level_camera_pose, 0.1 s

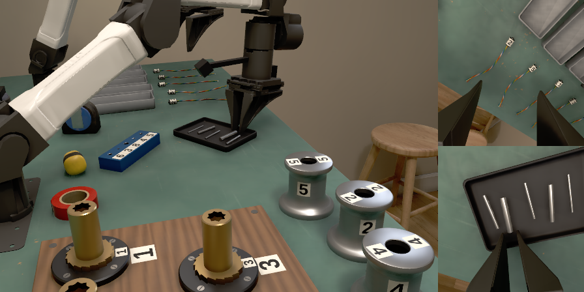R 27 308 798, -9 99 -10, -73 0 68, 17. L -101 195 1038, 2 100 0, -70 1 72, 75. Camera 329, -1 40 92, 100 3 0
R507577450491599490427500568017 L475549510502600500430501572075

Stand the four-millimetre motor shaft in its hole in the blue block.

R507578449490599490427500568000
